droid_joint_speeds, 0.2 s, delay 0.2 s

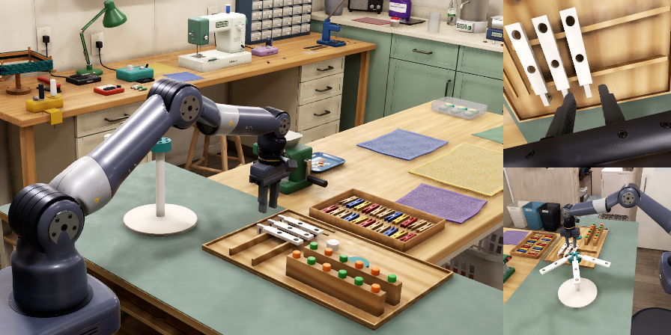R joints 2 67 36 1 77 85, 703 -20 98, -1 1 -100, -100 -6 1, 34. Torso joints 581. Base. Camera -689 -1161 869, 71 61 -35, 66 -75 4

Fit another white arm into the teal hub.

[0.00, 0.07, -0.03, -0.01, -0.02, 0.03, 0.69, 0.000, 0.000, 0.000, 0.00]
